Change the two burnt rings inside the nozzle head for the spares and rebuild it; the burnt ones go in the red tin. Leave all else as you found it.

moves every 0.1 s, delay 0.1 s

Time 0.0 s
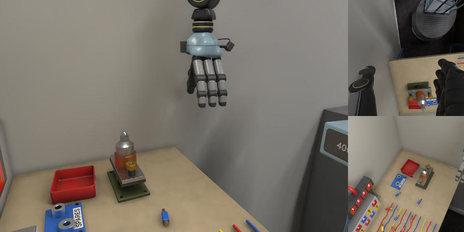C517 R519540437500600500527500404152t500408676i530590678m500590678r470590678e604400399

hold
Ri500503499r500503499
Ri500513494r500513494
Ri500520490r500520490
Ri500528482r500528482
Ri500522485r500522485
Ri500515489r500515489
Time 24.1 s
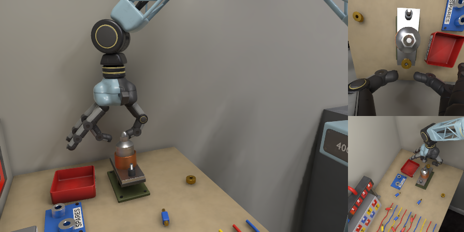C517 R459571414501600500409500458034t500470658i530624657m500528660r470624657e550427408

R501513499
hold
hold
R500500500
R500500500
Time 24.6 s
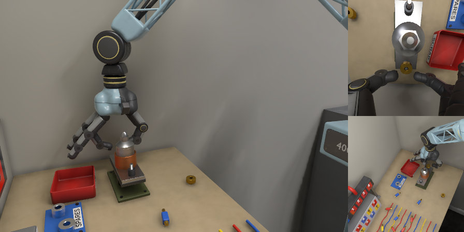C517 R460576414500600500409500458034t500470658i530624657m500528660r470624657e547430409

R500500500500499500500
hold
hold
R508500505
R516500507
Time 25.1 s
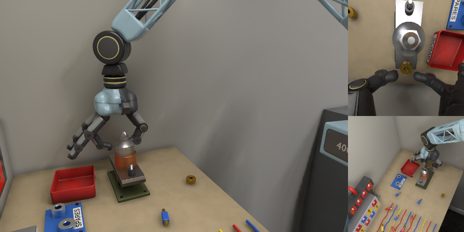C517 R460576414500600500410500457034t500470658i530624657m500528660r470624657e547430409

R516500497
R511500483
R512500477m500499500
R515501478m500494499
R495500481m500490498
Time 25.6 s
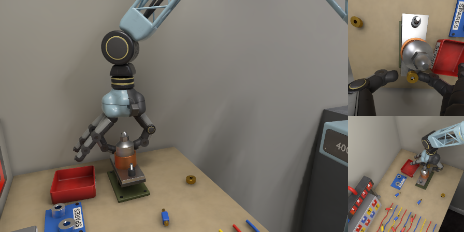C517 R466576410499600500409499458043t500470657i530624657m500536662r470624657e551426407

R472500483m500489497
R471500495m500495499
R484500511m500499500
R485498523t500504500m500502501
R483501523t500507498
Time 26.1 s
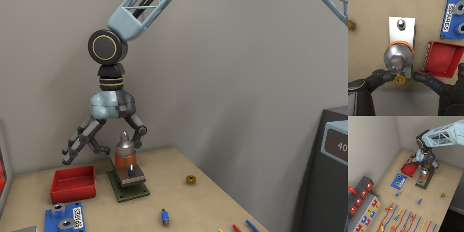C517 R459576408500600500409500458038t500464660i530624657m500526660r470624657e546429405

R504501520t500509497
R529499517t500508498m500501500
R531498503t500503500
R517499486t500499501
R512501478
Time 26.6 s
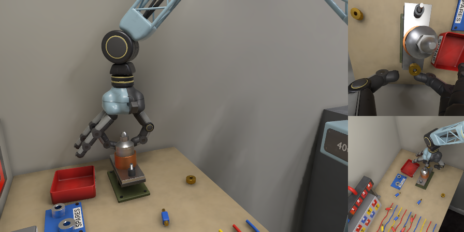C517 R464575415499600500409499458035t500472658i530625657m500531661r470625657e550427409

R514501477t500498500m500494498e504493492
R495500480m500490498e494502494
R472500483m500489497e483512494
R471501496m500495499e484513500
R484500512m500500499
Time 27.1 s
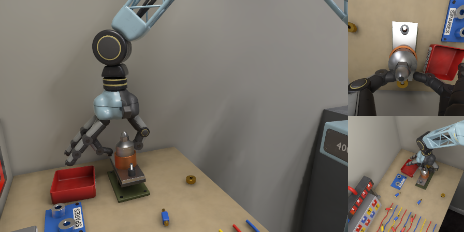C517 R460576404500600500410500457034t500469658i530625657m500526660r470625657e548427404

R485498523m500502500
R483500524t500507498
R504500520t500509497
R529499516t500508497
R532499503t500502499
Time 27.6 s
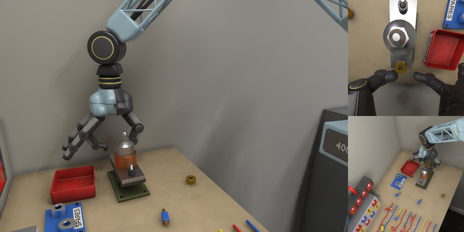C517 R459576414500600500410500457034t500470658i530625657m500527660r470625657e546431409

R517500486t500499500
R512501478t500498501m500499500
R514501477
R496500480m500490498
R472500483m500489497
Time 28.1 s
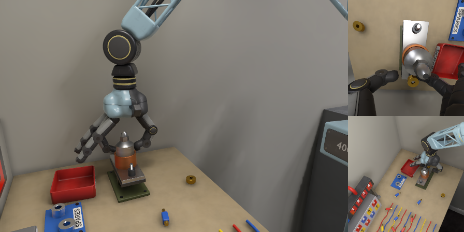C517 R467575408500600500409500457040t500471658i530625657m500533662r470625657e551425406

R470500495m500495499
R484500511m500499500
R486498523t500504499m500502500
R484500524t500507498
R503501521t500509497m500502500e506501513
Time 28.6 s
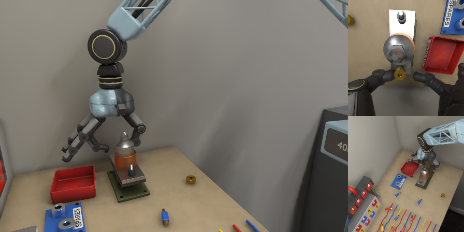C517 R457575411500600500409500458039t500464660i530625657m500526660r470625657e546430406

R528499517t500508497e519489510
R531498503t500502499e518486501
R518499485t500499500e509489493
R512501478m500499500
R514502478m500494499
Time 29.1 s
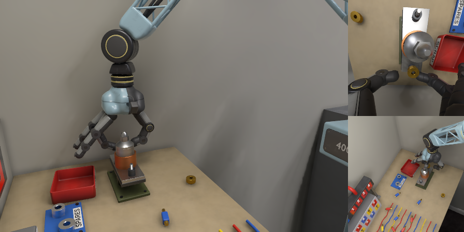C517 R465575412499600500409499458040t500471657i530625657m500534661r470625657e551426408

R495500481m500490498
R472500483m500489497
R471500496m500495499
R485500511m500500499
R485498522m500502501
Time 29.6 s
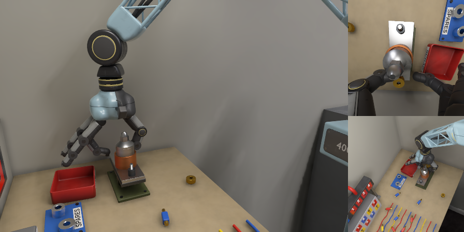C517 R460575405501600500409501458037t500465659i530625657m500525660r470625657e547428404

R483500523t500507498
R504501521t500509498
R529500517t500508498
R531499503t500502500
R517500486
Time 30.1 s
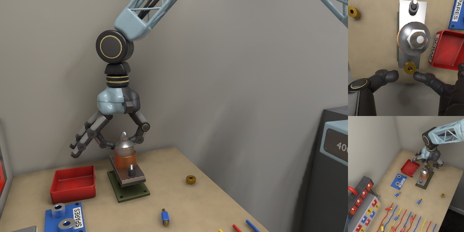C517 R463575416500600500409500458032t500472658i530625657m500527660r470625657e548429409

R512501478t500498500m500499499
R514501477
R495499479m500490497
R472500483m500489496
R471501496m500495498e485514502
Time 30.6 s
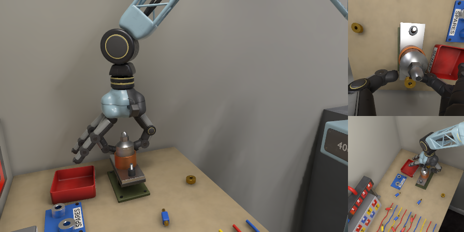C517 R464575406499600500409499457035t500470658i530625657m500529660r470625657e550425404

R485500512m500499500e493510510
R486498522t500504500m500502501
R480500522t500507498
R484501511t500509498
R494499503t500508497
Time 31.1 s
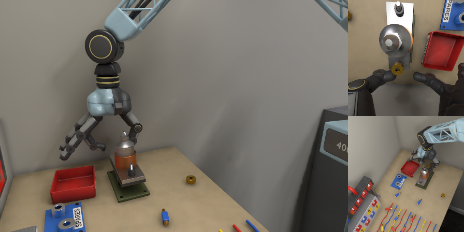C517 R454575412500600500409500458037t500467659i530625657m500527660r470625657e545431408

Rt500506498
hold
R503500501
R519500507t500501499
R535500512
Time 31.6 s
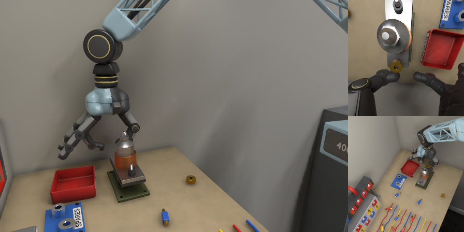C517 R455575413500600500410500457030t500474657i530625657m500527660r470625657e545432408

R532499502t500498501
R517499486t500497501
R512501477t500497501
R514501477501499499500m500493498
R495500480m500490498
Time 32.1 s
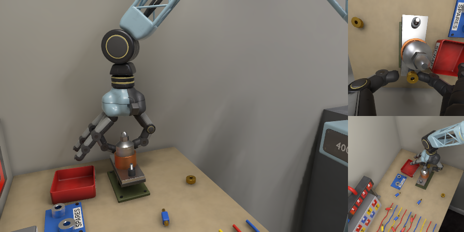C517 R466575409499600500409499458041t500472657i530625657m500536662r470625657e551425407

R471500483m500489497
R470501496m500495499
R484499512m500499500
R485498522t500503500m500502501
R483501523t500506499
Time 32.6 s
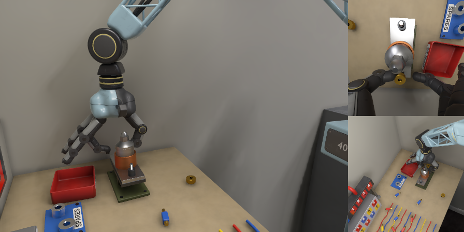C517 R459575408500600501409501458038t500464659i530625657m500525660r470625657e546428404

R503501520t500508498
R528499517t500508498m500501500e519490512
R531498503t500503499e519487504
R518500487t500500499e509490494
R512501478t500499500
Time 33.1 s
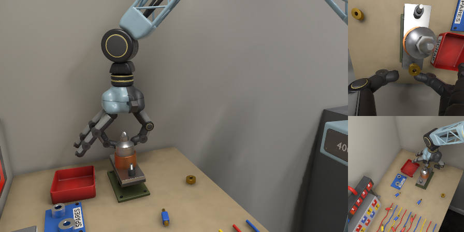C517 R464575415499600501410499457036t500472658i530625657m500531661r470625657e551427409

R514501477m500494498
R495500480m500490497
R472500483m500490497
R471500496m500496499
R484500512m500500501
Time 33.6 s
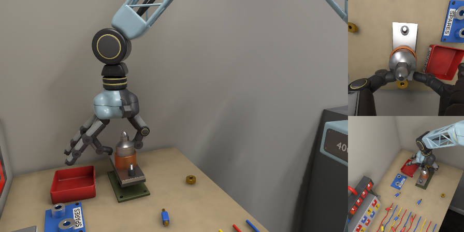C517 R460575404500600501410500457034t500469658i530625657m500526659r470625657e548427404

R485498523m500502501
R483500523t500506498
R503500520t500508497m500501500
R529500517t500508498
R531498503t500503499
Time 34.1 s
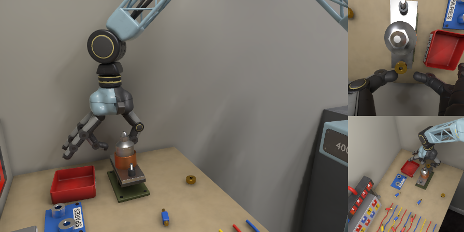C517 R459575414500600501410500457034t500470658i530625657m500527660r470625657e546430408

R517500486t500500501
R512501477t500498500
R514501476m500494498
R495499480t500499500m500490497
R472500483m500489496
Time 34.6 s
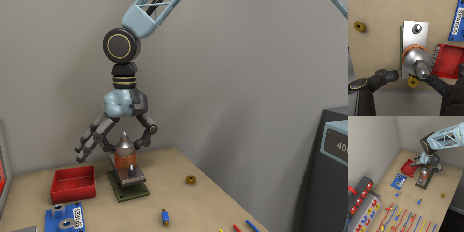C517 R468575408500600501410500457039t500470657i530625657m500532661r470625657e552424405

R471501495m500495498
R484500511m500500501
R485498522m500502501e496510515
R483500524t500506498e496511517
R503501521t500509497e506501513
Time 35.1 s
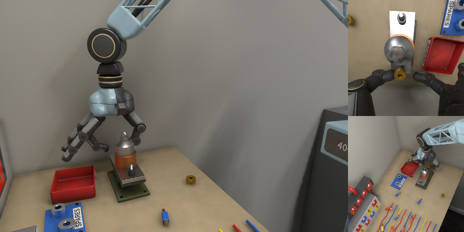C517 R457575410500600501409500458040t500464660i530625657m500526660r470625657e546429406

R528500517t500508497e517488507
R531498503t500503499
R518499486t500500501
R512501478
R515501478
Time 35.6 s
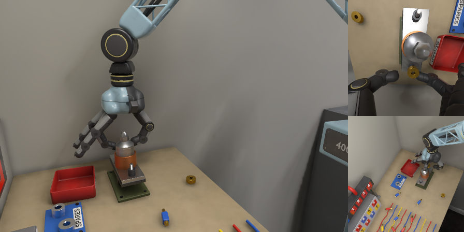C517 R465575412499600500409500458040t500472658i530625657m500535662r470625657e551426408

R500500483t500499500m500490498
R481501487m500489497
R475501497m500494498
R480500509m500499500
R483499518m500502501
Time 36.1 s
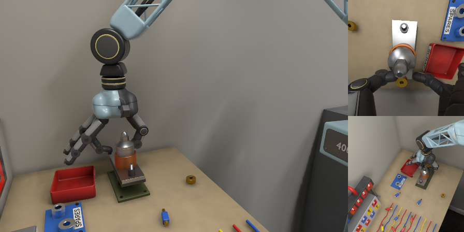C517 R461575406500600501410501457033t500469658i530625657m500525659r470625657e548427404

R482499519
R498500516t500505498
R517499512t500505498m500501500
R519495506500500501500
R508493498499500501500t500501500
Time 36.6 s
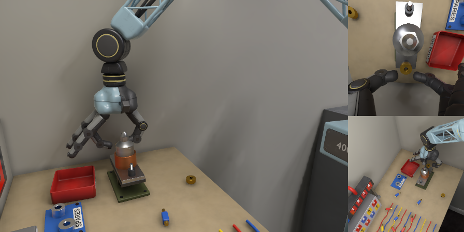C517 R461574415500600501410500457034t500470658i530625657m500527660r470625657e548429408

R500491488499500501500
R500491484499500501500t500499500
R501494488
hold
hold
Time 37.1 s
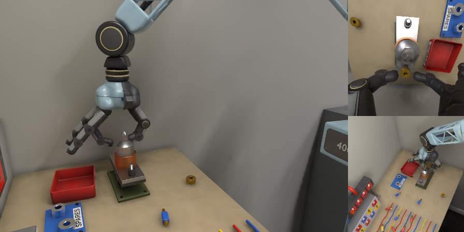C517 R462571409498600499410498457034t500470658i530625657m500527660r470625657e551425406

hold
R500501500500500501500t500502500m500498500
Rt500506500m500495500
Rt500509500m500491500
Rt500511500m500489500
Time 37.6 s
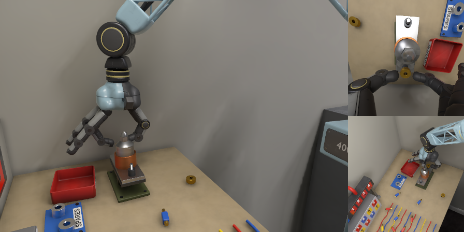C517 R462571410497600499410497457029t500473658i530625657m500525660r470625657e551425406

Rt500509500m500495500
R500500500t500496500m500495500
Rt500500498i500498502m500493496r500498502
Rt500504495i500494505m500486492r500494505
Rt500505496i500493506m500488493r500493506
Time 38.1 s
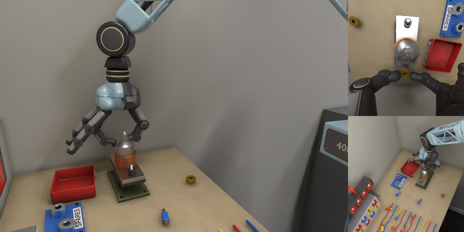C517 R461571410497600499410497457019t500476658i530624657m500518660r470624657e552425406

Rt500508496i500492506m500486493r500492506
Rt500509496i500492506m500485493r500492506
Ri500492506m500485492r500492506
R501499501i500492505m500484492r500492505
Rt500510495i500492505m500483491r500492505
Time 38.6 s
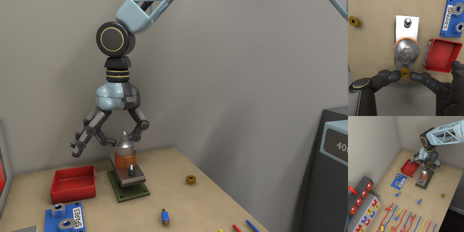C517 R461571410497600499410497457018t500476658i530612667m500518660r470612667e551425406

Ri500492505m500482490r500492505
Ri500492504m500481490r500492504
Rt500511494i500492504m500480489r500492504
Ri500493504r500493504
R501498500
